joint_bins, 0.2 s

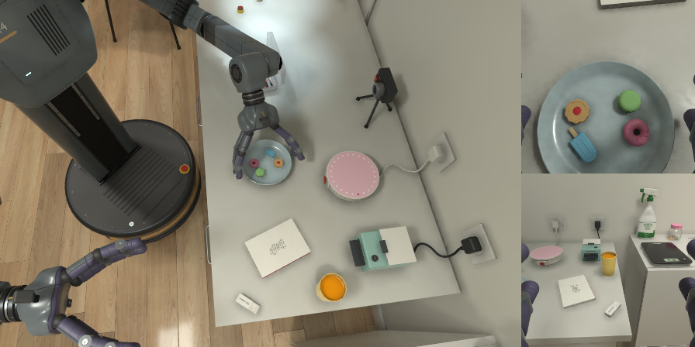R joints -5 19 20 131 79 -60 50, 644 -246 1026, 73 67 -8, 68 -73 3, 151, tips 22 -87 176, 22 87 176, -22 87 176, -22 -87 176. L joints -7 36 3 114 -126 63 -114, 615 209 795, 58 -39 -71, -56 -83 0, 151, tips 22 92 173, 22 -93 173, -22 -93 173, -22 93 173. Torso joints 562. Camera 849 -149 1664, -24 33 -91, 79 61 1

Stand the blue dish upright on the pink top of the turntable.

128 128 128 128 128 128 128 255 128 128 128 128 128 128 128 128 128 128 128 128 126 128 128 126 128 125 126 249 128 125 129 128 133 129 128 133 129 128 122 129 128
